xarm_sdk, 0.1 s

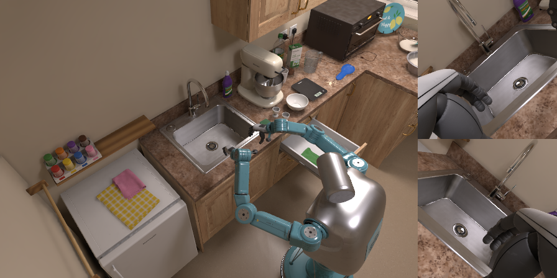R 648 -117 1053, 15 8 -99, 99 -9 14, 60, tips 15 9 125, 21 84 125, 4 84 125. L 669 85 1055, 11 -11 -99, -96 24 -14, 60, tips 15 -9 125, 21 -84 125, 4 -84 125. Base. Camera 21 890 2399, 47 -46 -75, -75 -66 -6
right.set_servo_cartesian([648.4, -116.8, 1052.8, 171.9, -5.0, 85.8])
right.set_gripper_position(531)
right.move_thumb(14.8, 9.3, 124.6)
right.move_index(21.1, 84.3, 125.4)
right.move_middle(4.1, 84.3, 125.4)
left.set_servo_cartesian([668.8, 85.3, 1055.2, -172.1, -4.7, -104.6])
left.set_gripper_position(528)
left.move_thumb(15.2, -9.5, 124.6)
left.move_index(21.3, -84.2, 125.3)
left.move_middle(4.0, -84.0, 125.4)
base.move(0.0, 0.0, 0.0)

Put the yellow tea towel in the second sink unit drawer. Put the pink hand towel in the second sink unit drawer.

right.set_servo_cartesian([649.3, -115.5, 1052.4, 171.9, -4.9, 85.7])
right.set_gripper_position(529)
right.move_thumb(14.9, 9.3, 124.6)
right.move_index(21.0, 83.8, 125.2)
right.move_middle(4.1, 83.9, 125.2)
left.set_servo_cartesian([669.7, 86.5, 1054.5, -172.2, -4.8, -104.6])
left.set_gripper_position(530)
left.move_thumb(15.6, -9.4, 124.5)
left.move_index(21.2, -84.5, 125.3)
left.move_middle(4.0, -84.2, 125.4)
base.move(32.0, 27.3, 0.7)
